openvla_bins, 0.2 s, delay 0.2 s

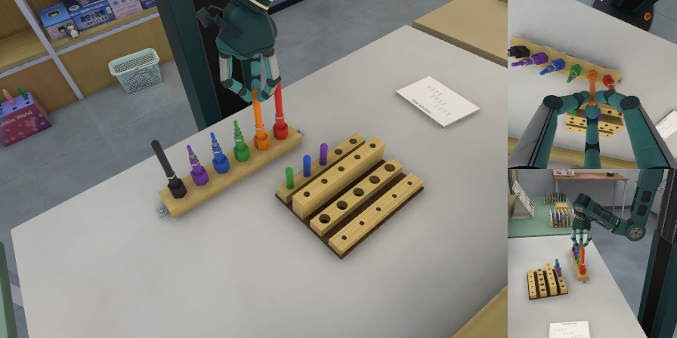R 1 -141 606, 11 64 76, 92 -36 16, 8, tips 0 -12 152, 11 6 152, -11 6 152. Camera 546, -11 -63 -77

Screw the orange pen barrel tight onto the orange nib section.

128 128 128 128 128 128 18 128 124 130 133 131 130 123 131 130
